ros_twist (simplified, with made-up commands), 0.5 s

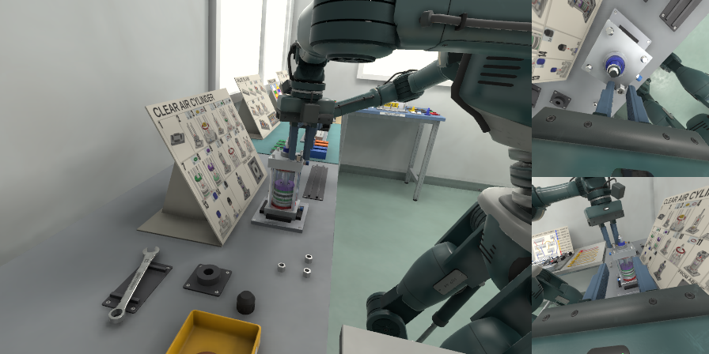R 424 -256 967, 12 99 -1, 99 -12 0, 40. L 420 -35 950, 1 1 -100, -94 -35 -1, 21. Base. Camera 376 608 1143, 16 -92 -37, -98 -20 7

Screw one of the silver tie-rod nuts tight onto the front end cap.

right_twist: {linear: {x: 0.000, y: 0.000, z: 0.000}, angular: {x: 0.00, y: 0.00, z: 0.00}}
right_gripper: {position: 0.040}
left_twist: {linear: {x: 0.000, y: 0.000, z: -0.001}, angular: {x: -0.02, y: -0.01, z: 2.07}}
left_gripper: {position: 0.021}
cmd_vel: {linear: {x: 0.000, y: 0.000}, angular: {z: 0.000}}
